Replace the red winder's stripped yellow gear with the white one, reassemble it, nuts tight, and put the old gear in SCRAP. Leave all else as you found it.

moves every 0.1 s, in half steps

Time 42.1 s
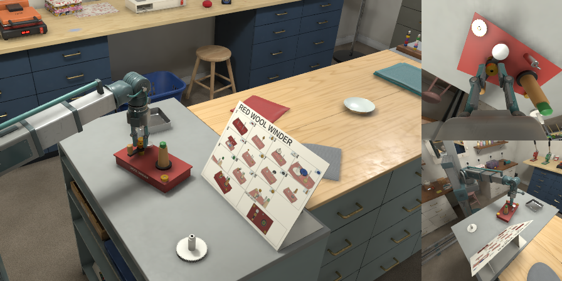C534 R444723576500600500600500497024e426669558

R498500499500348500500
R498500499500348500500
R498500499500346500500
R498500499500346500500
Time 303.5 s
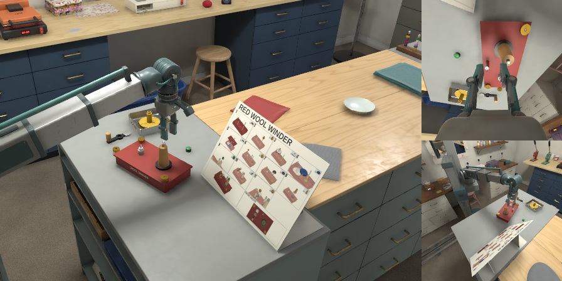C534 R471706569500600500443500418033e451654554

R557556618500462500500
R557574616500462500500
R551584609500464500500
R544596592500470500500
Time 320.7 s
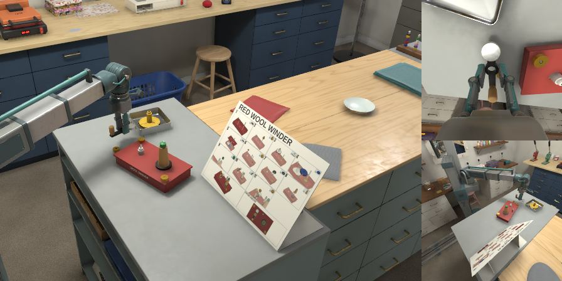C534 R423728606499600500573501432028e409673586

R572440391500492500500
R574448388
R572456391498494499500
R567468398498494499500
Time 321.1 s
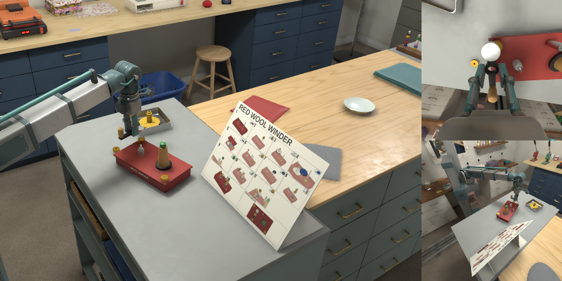C534 R435719588499600501576501435028e419665569

R553482420
R538496441
R522508467498498499500
R513512482
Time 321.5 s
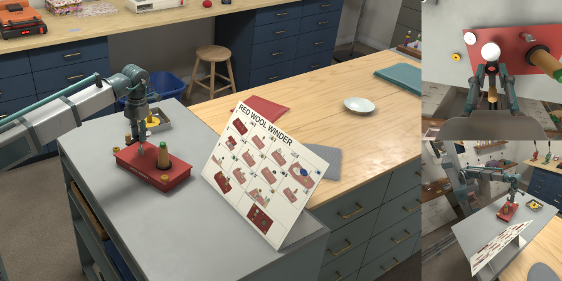C534 R443717577500600500577500436028e425664559

hold
R502504497
hold
hold
hold
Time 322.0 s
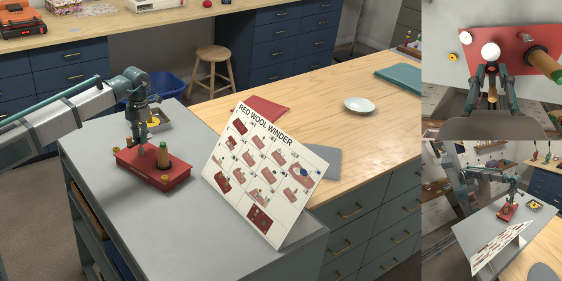C534 R443718576500600500577500437028e426665558

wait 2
R500506500
R500514500
R500524500
R500530500
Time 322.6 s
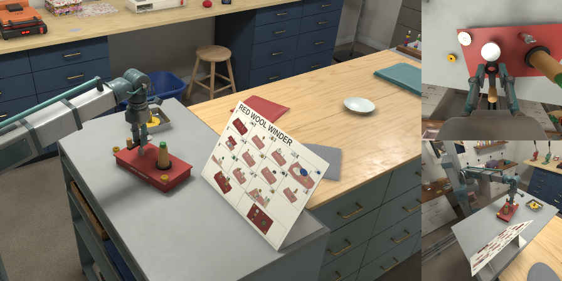C534 R443721576500600500577500437028e426666559

R500530500
R500524500
R500516500
R500510500
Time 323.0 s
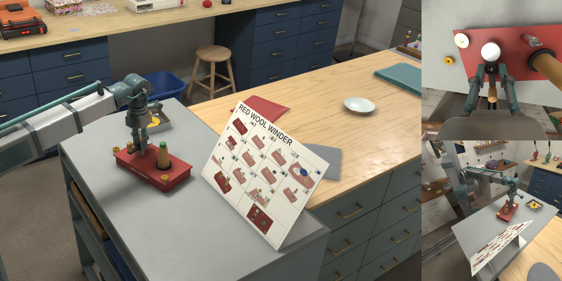C534 R443725576500600500577500437028e426670558

R500508500
R500508500
R500510500
R500510500
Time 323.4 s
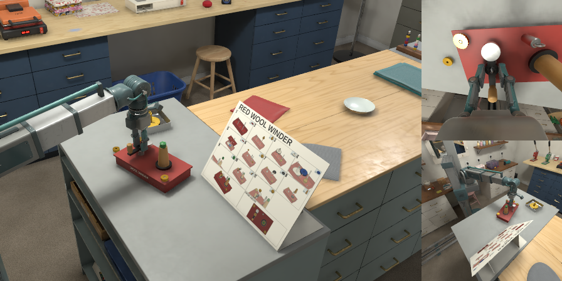C534 R443726576500600500577500437028e426671558

R500508500
R500506500
R500504500
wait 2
R500502500500500500512
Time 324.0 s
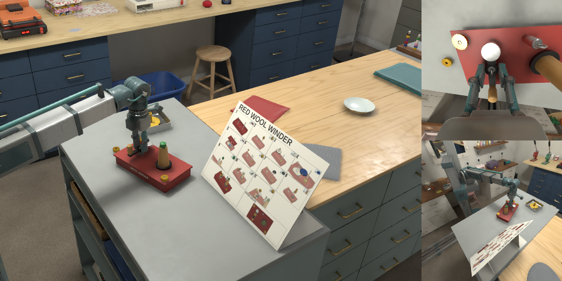C534 R443727576500600500577500437028e426673558

hold
hold
hold
hold
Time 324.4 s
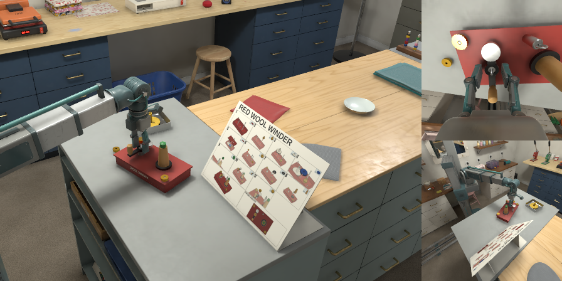C534 R443727576500600500577500437040e426673558

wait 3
R500492500
R500484500
R500474500
R496468502500496500495
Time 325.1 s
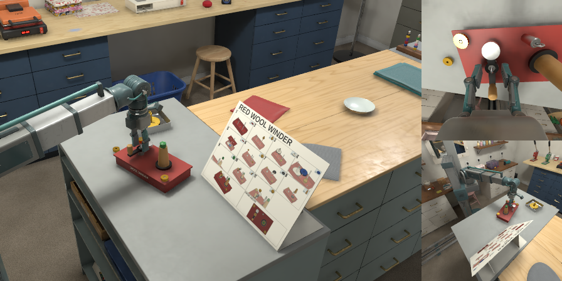C534 R443725576500600500577500437040e426671558

R482462511500472500500
R465462524500446500500
R448476537500418500500
R438492544500400500500
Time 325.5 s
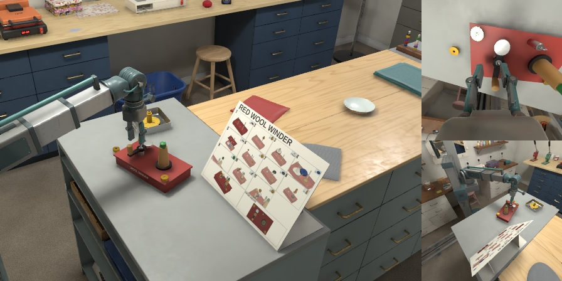C534 R439719579500600500591500458035e422666561

R431508547500392500500
R429520547500388500500
R430534548500388500500
R430544548502390501500
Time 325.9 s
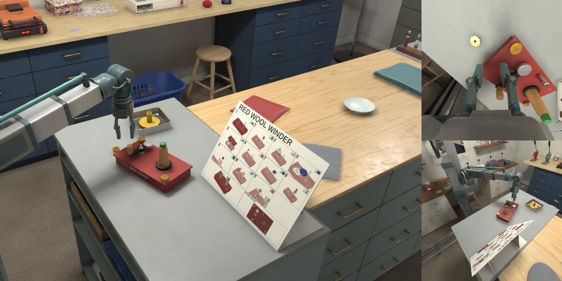C534 R427722587500600500598500520035e411668568

R438558544500402503500
R448564534500418500500
R465558524500444500500
R481548513500466500500
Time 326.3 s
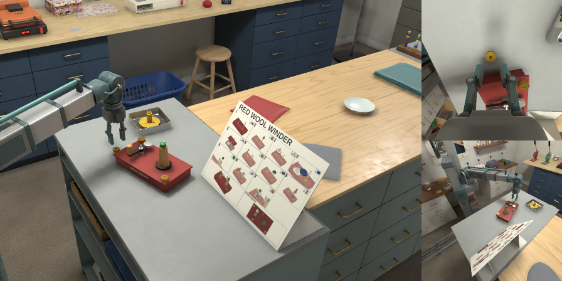C534 R418732593500600500576500565035e403677573

R491532506
R496522502
R499512502
hold
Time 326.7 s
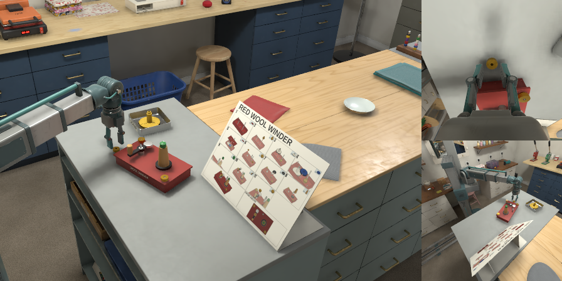C534 R417736594500600500571500570035e402680574

hold
hold
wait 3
R500510500500498500500
R500520500
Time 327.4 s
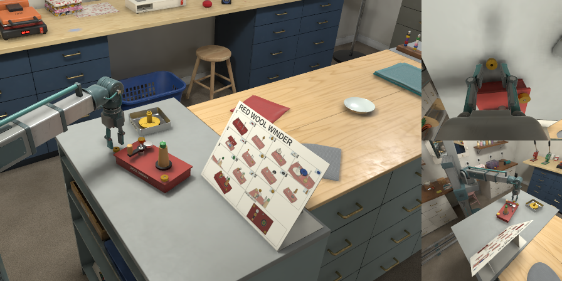C534 R417737594500600500571500570035e403681574

R500528500
R500528500
R498522499
R500516500
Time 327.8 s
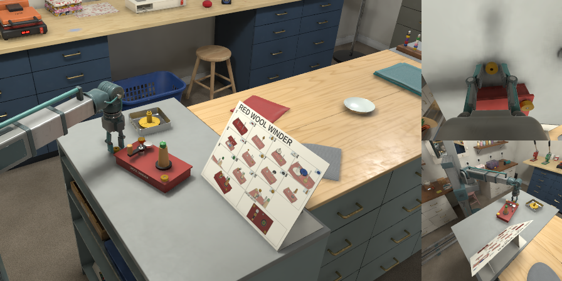C534 R417741594500600500571500571035e403685574

hold
hold
R500502500
R500500500500500500480
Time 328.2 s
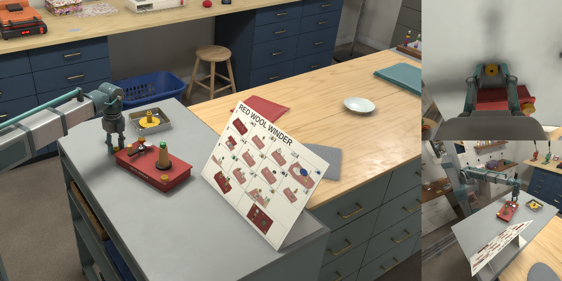C534 R417743594500600500571500571035e403686574

hold
R500500500
hold
hold
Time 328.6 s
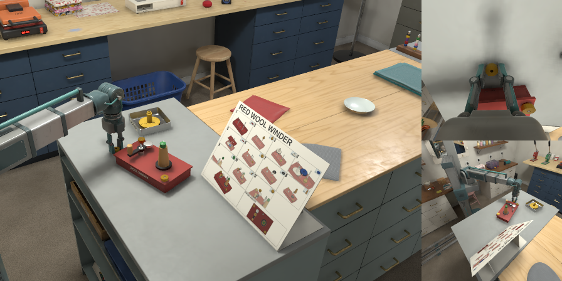C534 R417743594500600500571500571025e403686574

hold
hold
hold
R500488500
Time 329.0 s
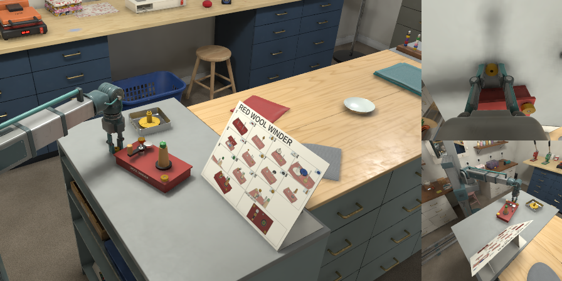C534 R417743594500600500571500571024e403686574

R501472498
R506452495500492500500
R517438487500480500500
R536426474500458500500
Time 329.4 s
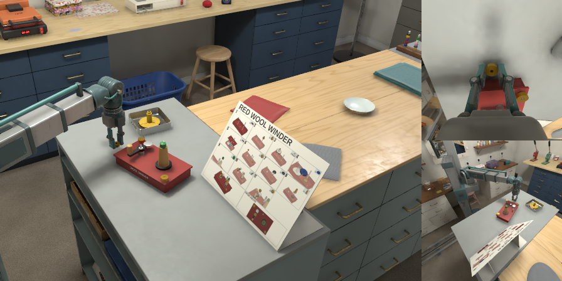C534 R418735593500600500566500575024e403680573

R557422462500436500500
R577422449500412500500
R587426442500398500500
R589440439500394500500
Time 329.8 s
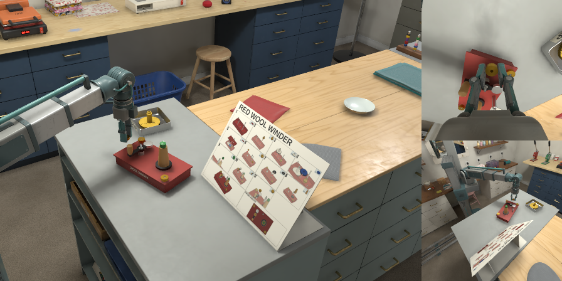C534 R431722584500600500522500598024e413669567

R584452442500400500500
R569470453500420500500
R550484465500440500500
R531498478498462499500
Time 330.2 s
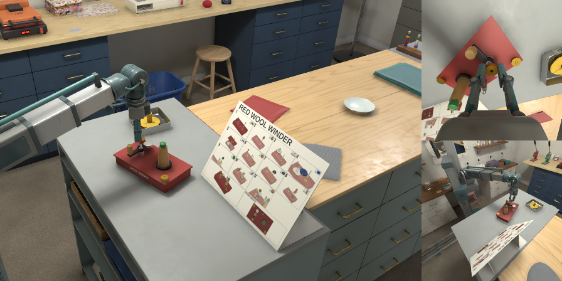C534 R442717577499600500477499597024e424664560

R517506487498478499500
hold
R504504498
hold
hold
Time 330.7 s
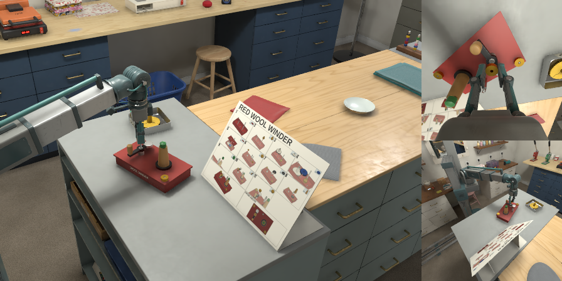C534 R444718576500600500471500596024e426664559

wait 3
R500506500
R500510500
R500514500
R499514502
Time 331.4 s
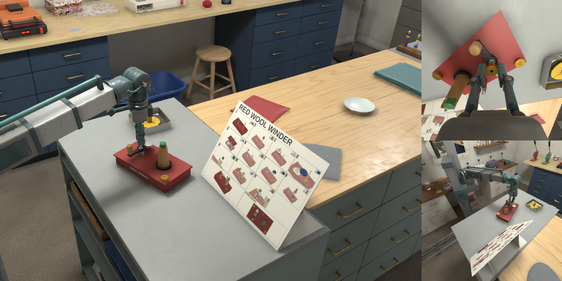C534 R444719576500600500471500596024e426666559

R499512502
R500510500
R500508500
R500508500
